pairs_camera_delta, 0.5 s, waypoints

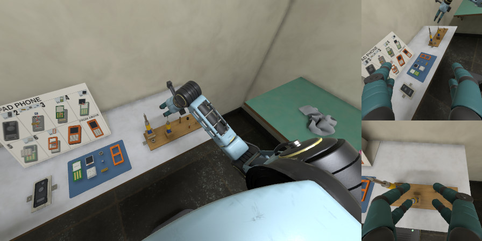R -47 -59 677, -33 13 94, 83 -43 35, 43, tips 19 -30 131, 19 29 131, -19 29 131, -19 -27 130. L -450 215 259, 28 -29 92, 83 55 -8, 112, tips 19 66 131, 19 -66 131, -19 -66 131, -19 66 131. Base. Head -28 52. Camera 704, 0 -61 -79

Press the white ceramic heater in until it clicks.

R: position x=+15 y=-18 z=-9 rotation rx=+0.3 ry=+0.9 rz=-0.1 grip=+1 thumb thumb_x=+0 thumb_y=-1 thumb_z=+0 index index_x=+0 index_y=+0 index_z=+0 middle middle_x=+0 middle_y=+0 middle_z=+0 ring ring_x=+0 ring_y=-9 ring_z=+3 | L: position x=-1 y=-3 z=+3 rotation rx=-0.1 ry=+0.0 rz=+0.0 | base forward=+0 left=+1 turn_left=+0.0 | head pan=+0.2 tilt=+0.0
